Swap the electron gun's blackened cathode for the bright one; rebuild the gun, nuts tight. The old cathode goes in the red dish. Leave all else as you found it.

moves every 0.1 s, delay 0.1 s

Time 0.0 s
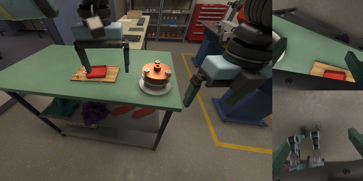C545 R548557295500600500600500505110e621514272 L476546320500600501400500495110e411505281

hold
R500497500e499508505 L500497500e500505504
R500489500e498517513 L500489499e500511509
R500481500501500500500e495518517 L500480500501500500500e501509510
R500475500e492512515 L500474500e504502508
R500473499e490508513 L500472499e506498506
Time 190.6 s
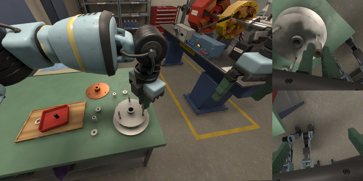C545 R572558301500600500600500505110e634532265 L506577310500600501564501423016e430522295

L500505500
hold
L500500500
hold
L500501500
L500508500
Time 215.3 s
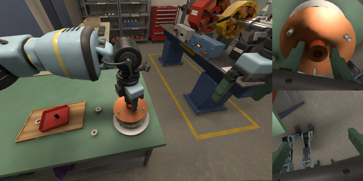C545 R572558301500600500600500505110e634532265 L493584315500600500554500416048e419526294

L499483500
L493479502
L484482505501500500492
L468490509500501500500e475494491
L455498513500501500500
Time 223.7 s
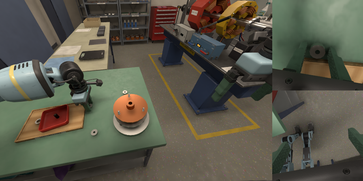C545 R572558301500600500600500505110e634532265 L437610331500600501515501401040e382546277

hold
hold
hold
hold
hold
L500492500500494500500
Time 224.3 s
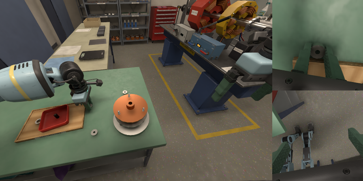C545 R572558301500600500600500505110e634532265 L437610331500600501515501401025e382546277

L500481500500486500500
L500465500500475500500
L500454500500466500500
L502447500500461500500
L506448498499459500500e505475502
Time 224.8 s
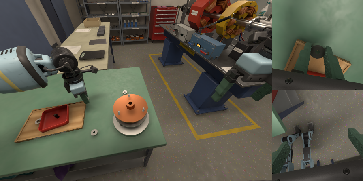C545 R572558301500600500600500505110e634532265 L437594331500600501554501416025e382541276

L519455494499459500500e511475506
L533465489499459501500e517478510
L544478486500459501500e523482514
L549491484500458500500e526488516
L552496483500458499500e530489517
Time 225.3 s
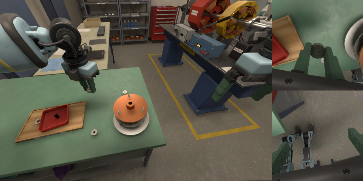C545 R572558301500600500600500505110e634532266 L452575326499600501597501477025e389529281

L552498483499458500500e532490517
L551496483500459500500e536487515
L551497483500459500500
L552497483500458499500
L552497483500458499500
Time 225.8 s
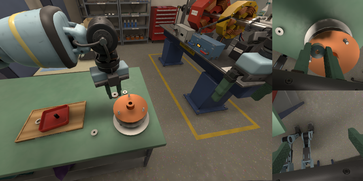C545 R572558301500600500600500505110e634532265 L481574317499600501586500551025e407522289

L550497483500459500500
L547497484500462500500
L536497488500471500500
L523498493500481500500
L511499497500490499500
